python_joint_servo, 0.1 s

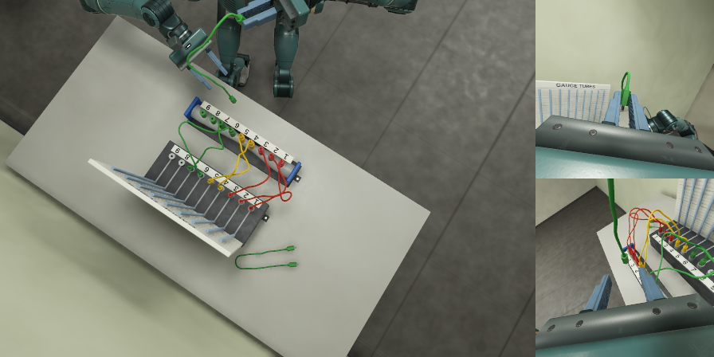R joints 120 44 -80 105 -75 58 28, 472 -40 326, 50 67 -54, 72 -67 -16, 48. L joints 139 46 -86 96 -66 29 17, 436 55 556, 57 -81 8, -82 -58 0, 15. Torso joints 197. Base. Camera 845 150 1187, -13 -2 -99, -11 99 0
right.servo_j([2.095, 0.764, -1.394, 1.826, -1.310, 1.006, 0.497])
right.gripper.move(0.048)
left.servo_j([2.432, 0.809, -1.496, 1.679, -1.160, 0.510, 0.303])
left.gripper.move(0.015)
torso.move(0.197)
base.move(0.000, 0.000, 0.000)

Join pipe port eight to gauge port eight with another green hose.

right.servo_j([2.076, 0.693, -1.425, 1.786, -1.380, 0.955, 0.564])
left.servo_j([2.431, 0.809, -1.495, 1.679, -1.160, 0.509, 0.302])
left.gripper.move(0.000)
